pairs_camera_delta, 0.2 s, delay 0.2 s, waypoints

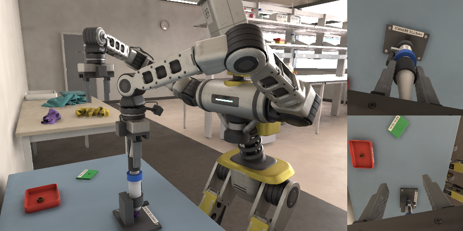R -266 -60 874, 0 98 20, 71 -14 69, 58. L -109 124 687, -1 98 20, 49 18 -85, 32. Base. Camera 1208, 0 -98 -20

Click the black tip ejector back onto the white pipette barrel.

R: position x=-1 y=+1 z=-1 rotation rx=+0.2 ry=+0.0 rz=+0.0 | L: position x=+0 y=+18 z=+4 rotation rx=+0.4 ry=+0.1 rz=-0.5 grip=-14 | base forward=+0 left=+0 turn_left=+0.0
